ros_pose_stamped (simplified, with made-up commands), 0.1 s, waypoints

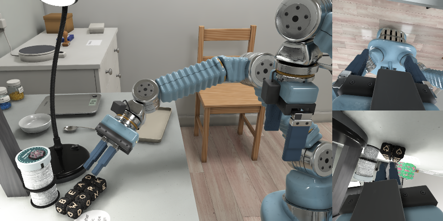R 690 6 62, 54 66 -51, -83 36 -42, 13. L 301 85 189, 0 0 -100, 0 -100 0, 94. Camera 518 555 482, 0 -90 -45, -100 0 0
right_pose: {position: {x: 0.6903, y: 0.0064, z: 0.0620}, orientation: {x: -0.558, y: 0.667, z: 0.093, w: 0.484}}
right_gripper: {position: 0.0128}
left_pose: {position: {x: 0.3009, y: 0.0853, z: 0.1889}, orientation: {x: -1.000, y: 0.000, z: 0.001, w: 0.000}}
left_gripper: {position: 0.0940}

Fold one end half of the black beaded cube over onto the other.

right_pose: {position: {x: 0.6891, y: 0.0013, z: 0.0652}, orientation: {x: -0.533, y: 0.698, z: 0.158, w: 0.452}}
right_gripper: {position: 0.0338}
left_pose: {position: {x: 0.3008, y: 0.0851, z: 0.1892}, orientation: {x: -1.000, y: 0.000, z: 0.000, w: 0.000}}
